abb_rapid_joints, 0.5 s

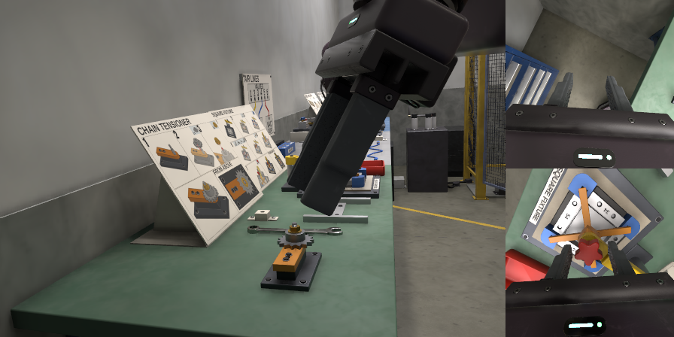R joints 93 128 -115 100 -68 -6 130, 135 -605 121, 0 -1 -100, 94 35 0, 52. L joints -5 126 -23 137 -24 -13 -48, 412 350 253, 50 0 -87, 0 -100 0, 48. Torso joints 879. Base. Camera 468 627 319, -5 -98 -18, -99 7 -8
T_ROB_R: MoveAbsJ [93.4,127.8,-114.7,99.7,-68.3,-6.0,130.5], vmax, fine, tool0;
T_ROB_R: g_MoveTo 52.3;
T_ROB_L: MoveAbsJ [-4.6,126.5,-22.9,136.6,-23.6,-13.1,-47.8], vmax, fine, tool0;
T_ROB_L: g_MoveTo 48.0;
Set_torso [878.6];
Set_base [0.0,0.0,0.0];

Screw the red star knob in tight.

T_ROB_R: MoveAbsJ [83.3,125.1,-112.8,100.8,-61.3,-1.2,72.4], vmax, fine, tool0;
T_ROB_L: MoveAbsJ [-5.2,126.0,-22.8,136.4,-23.4,-13.6,-48.2], vmax, fine, tool0;
Set_torso [881.6];
Set_base [0.1,0.1,0.0];
